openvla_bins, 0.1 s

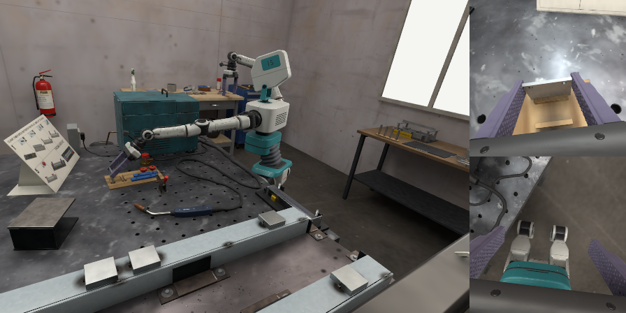R -40 -468 1957, -10 92 39, 55 -28 79, 128. L -628 77 1347, -66 74 -13, -55 -37 75, 70. Base. Camera 719, 10 -92 -39

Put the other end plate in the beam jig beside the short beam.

128 128 128 128 128 128 255 128 126 128 128 128 128 107 128 128 128
